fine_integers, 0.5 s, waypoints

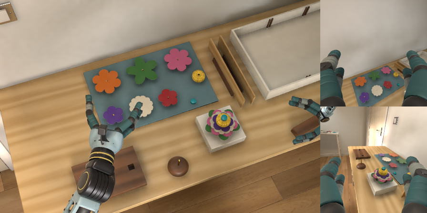R 479 -319 249, 25 97 -7, 96 -24 12, 112, tips 19 -66 131, 19 66 131, -19 66 131, -19 -66 131. L 538 245 473, 93 -37 -7, -37 -93 -1, 112, tips 19 66 131, 19 -66 131, -19 -66 131, -19 66 131. Base. Camera 12 273 1476, 44 -13 -89, -23 -97 3
47910,-31884,24915,-14015,-12257,-14313,11170,1858,-6583,13117,1857,6567,13123,-1857,6567,13123,-1857,-6566,13123,53764,24462,47270,20939,-4089,19540,11170,1858,6612,13103,1857,-6616,13100,-1857,-6616,13100,-1857,6616,13100,0,0,0

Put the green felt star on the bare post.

47845,-31694,25041,-14015,-12257,-14313,11170,1858,-6583,13117,1857,6567,13123,-1857,6567,13123,-1857,-6566,13123,53609,24710,47213,20939,-4089,19540,11170,1858,6612,13103,1857,-6616,13100,-1857,-6616,13100,-1857,6616,13100,710,-1214,353
